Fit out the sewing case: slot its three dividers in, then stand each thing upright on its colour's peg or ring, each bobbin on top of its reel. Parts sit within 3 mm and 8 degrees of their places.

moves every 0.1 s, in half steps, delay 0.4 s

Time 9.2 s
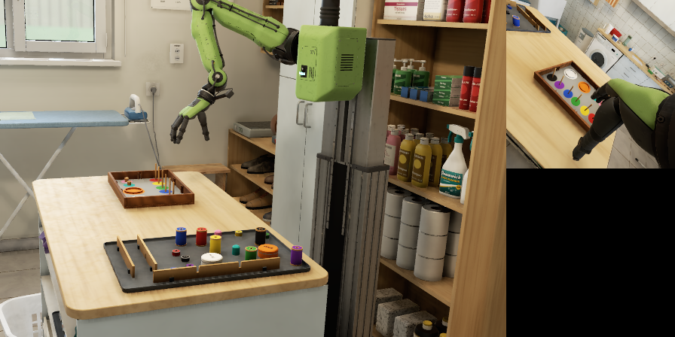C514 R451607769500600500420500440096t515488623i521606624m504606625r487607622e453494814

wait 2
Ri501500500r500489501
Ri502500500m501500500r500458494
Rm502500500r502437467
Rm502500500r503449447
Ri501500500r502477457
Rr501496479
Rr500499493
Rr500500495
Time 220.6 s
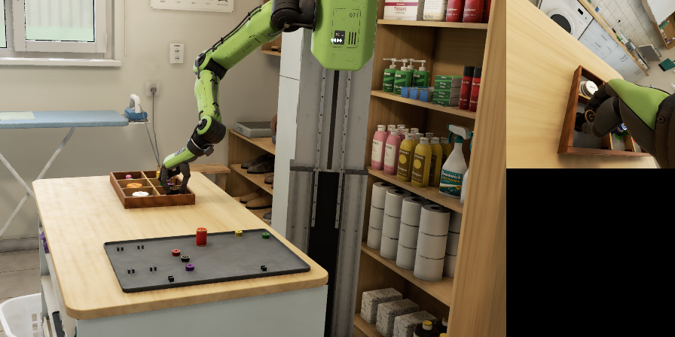C514 R445635711497599516400498496021t515528624i524565626m506564626r490543556e465545765

R527436473504466499500r500498506
R553454446500460490500m500502500r500498506
R575480425498456483500r500499506
R583494414496452481500
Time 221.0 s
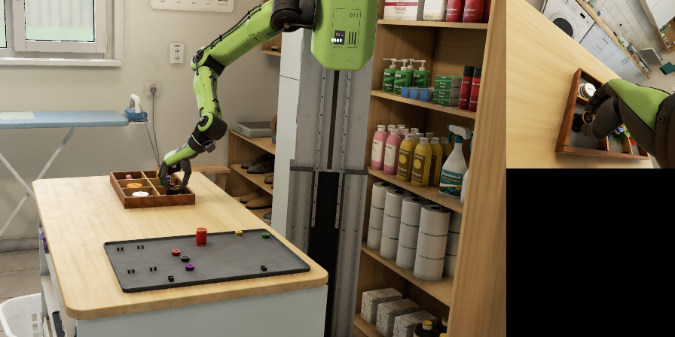C514 R445631711495599516400497491028t515525624i524568625m507568625r490542556e462541766

R587498413496450483500r500501503
R587502413495448485500
R587506413492446488500r500500501
R587508413490444491500
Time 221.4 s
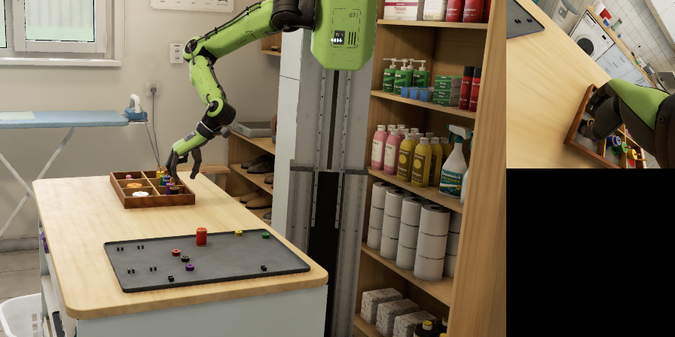C514 R455622701496599515407502463034t515523624i524572626m507572625r490540563e458536763

R587508413489446495500
R587510415488448499500
R589512416487452501500
R589514416487458503500
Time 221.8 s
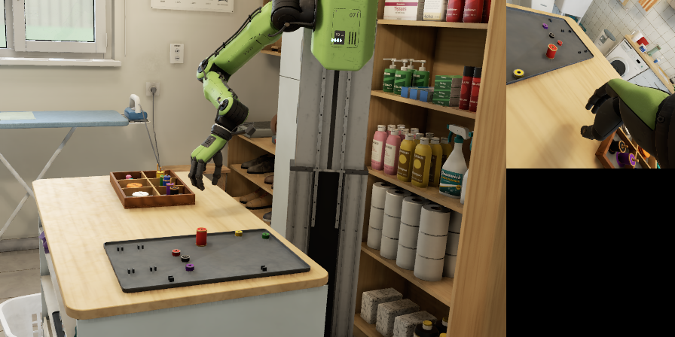C514 R474622682502599512429509431034t515523624i524572626m507571625r490540566e470552763

R587516417487462503500
R581520422489470502500
R574522429492476500500
R555522449496484499500
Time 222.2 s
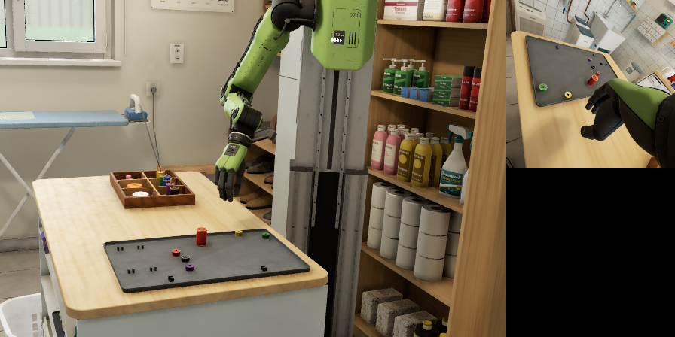C514 R493624663500600503460503408034t515523624i524572626m507571625r490540566e491570757

R536520469500492498500
R517512487
R505504497
R502502500500500500500
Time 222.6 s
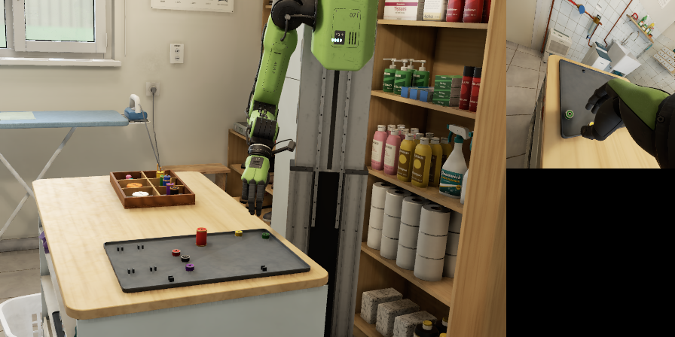C514 R510628645498600495483495402034t515523624i524572626m507571625r490540566e512580746

R502500500
hold
hold
hold
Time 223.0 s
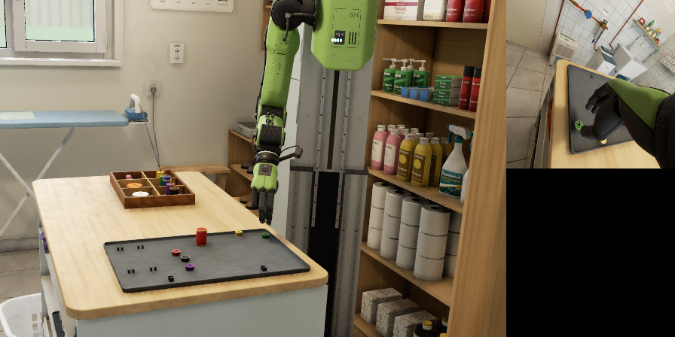C514 R515631641499600496486496401034t515523624i524572626m507572625r490540566e517581741

R498512500t500503500i500497500m499498500
R496526499t501507499i499495499m499496499r500500498
R498538498t500502500i500497500m500498500r500501500
R498544498502500500500t500499500i500501500r500500501
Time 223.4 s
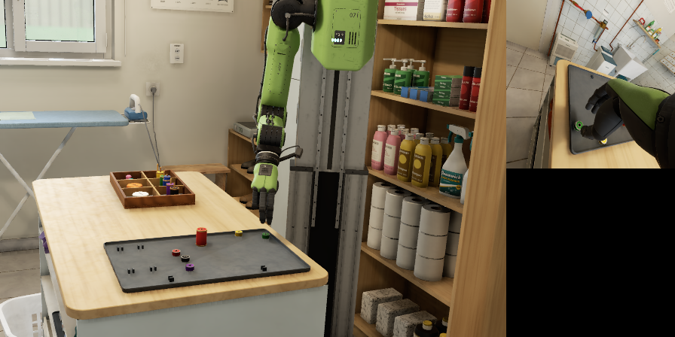C514 R515631641499600496487496401034t515523624i524572626m507572625r490540566e517581741

R500538498m500501500r500500501
R500526498m500501500
R500514500500500500500
hold
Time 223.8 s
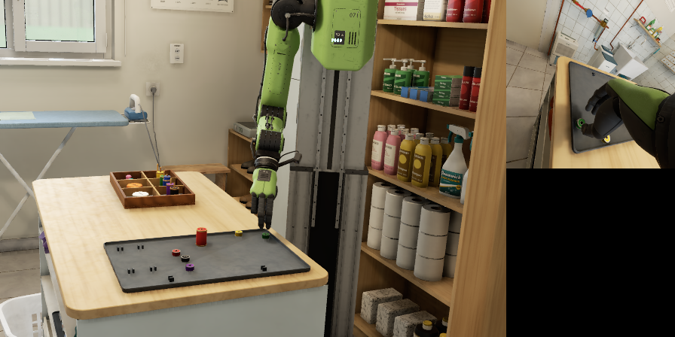C514 R515636641500600496487496401026t516527624i523568625m506569625r490540565e517581741

hold
hold
Rt500504500i500494500m500495500
hold
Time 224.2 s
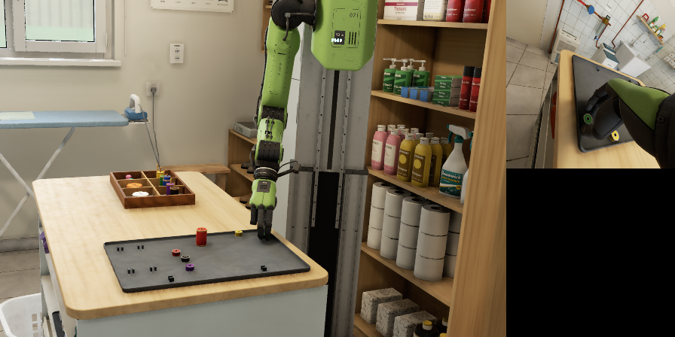C514 R515642641500600497487497401030t515524624i524570626m506570625r490540566e517581739

Rt500504500i500494500m500495500
Rt500504500i500494500m500495500
Ri500494500m500495500
Rt500503500i500494500m500495500
Rt500499500i500498499m500495500
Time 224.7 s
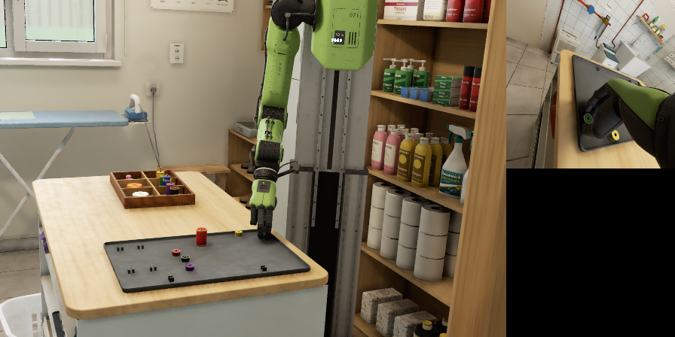C514 R515642641500600497487497401023t515528624i524565626m506566625r490540566e517581739

Rm500495500
Rt500503499i499496499m500499499
Rt501509498i499495499m500499499r500500498
R500490500t500508498m500500499r500500497
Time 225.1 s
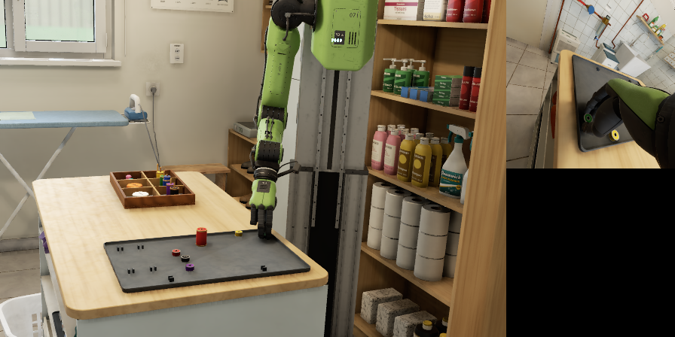C514 R515642641500600497487497401016t515529624i524560626m506560625r490540566e517581739

R500472500t500507499r500500497
R500448500498500500500r500500497
R500424500498502500500t501506499m500498499r500500497
R500420500498502500500
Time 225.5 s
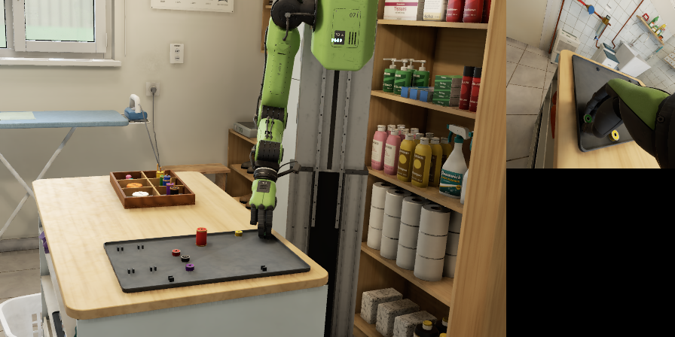C514 R515642641500600497487497401014t515529624i524559626m506559625r490540565e517581739

R502436500498500502500r500501498
R500462500t502507498i499495499
Rr500501498
Rt502508498r500501498
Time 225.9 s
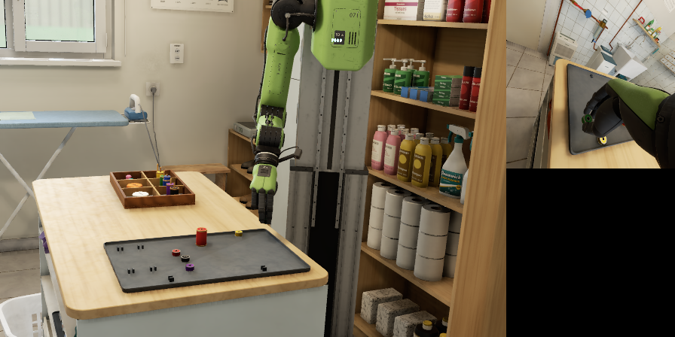C514 R515629641500600495486495401014t514530624i524559626m506559625r490540561e516581741

hold
Ri499494498
B500500503
B500500511
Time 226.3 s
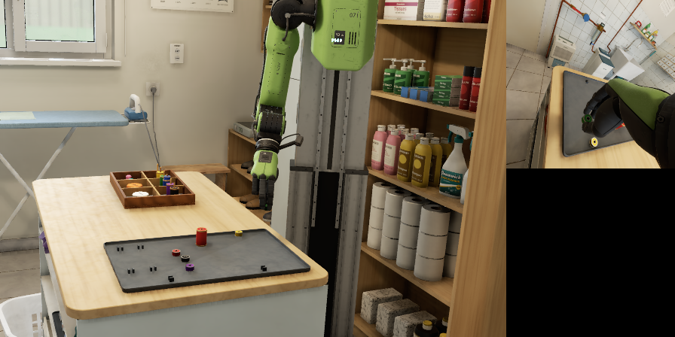C514 R515622641499600495486495401014t515530624i524559626m507559625r490541559e516581741

B500500524
R502500498 B500500536
B500500547
R502500498 B500500557
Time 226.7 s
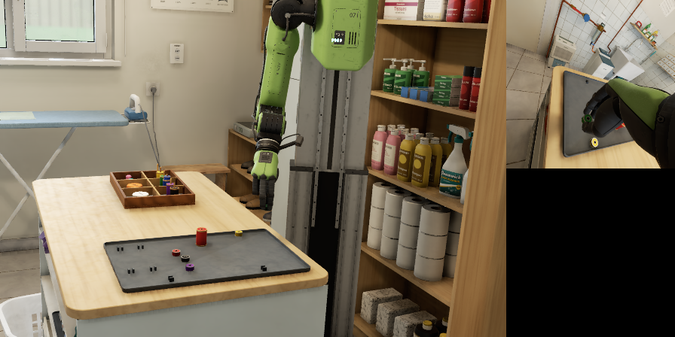C514 R515622641499600495487494401014t515530624i524559626m507559625r490542558e516581741

B500500565
B500500571
R502500500 B500500575
B500500577
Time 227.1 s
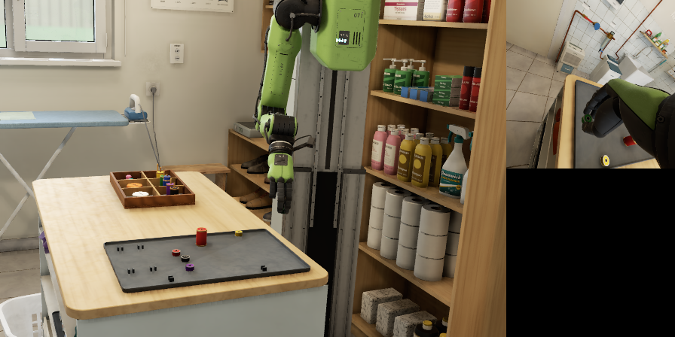C514 R528622635500600495498494400014t515530624i524559626m507559625r490542558e516581736

B500500578
B500500576
B500500572
B500500565
